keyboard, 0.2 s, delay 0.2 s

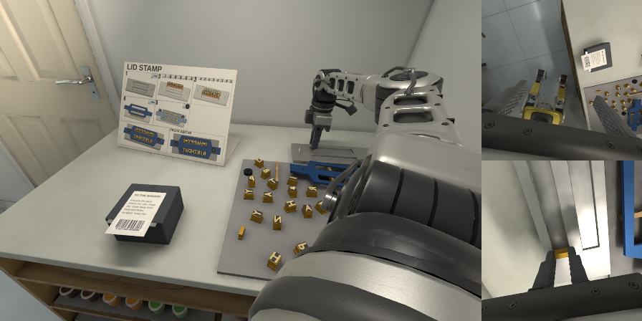R 251 377 638, 0 100 0, -13 0 -99, 21. L -271 2 155, 0 100 0, 58 0 82, 110. Base. Head -55 35. Camera 1278, 0 58 82, 100 0 0

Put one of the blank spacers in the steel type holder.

R> a2 f1 w3 x8
